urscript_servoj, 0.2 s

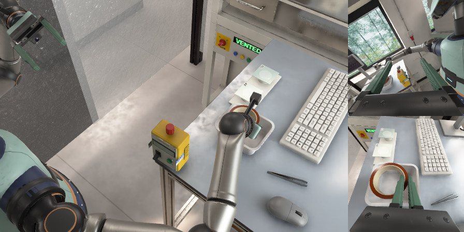R joints 82 59 -71 86 -117 63 32, 637 -374 1091, 70 -3 -71, -5 -100 -1, 10. L joints 60 34 -6 117 -52 76 -36, 302 84 1353, -16 -99 -7, -91 17 -39, 80. Torso joints 384. Camera 23 -551 1888, 48 39 -79, 63 -77 0
servoj([1.4385, 1.0282, -1.2375, 1.5096, -2.0411, 1.1005, 0.5639]) # right
rq_move(224) # right
servoj([1.0465, 0.5939, -0.1102, 2.0395, -0.9157, 1.3305, -0.6230]) # left
rq_move(0) # left
set_torso([0.384])

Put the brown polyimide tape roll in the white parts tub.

servoj([1.4323, 1.0233, -1.2395, 1.5039, -2.0455, 1.0917, 0.5656]) # right
rq_move(254) # right
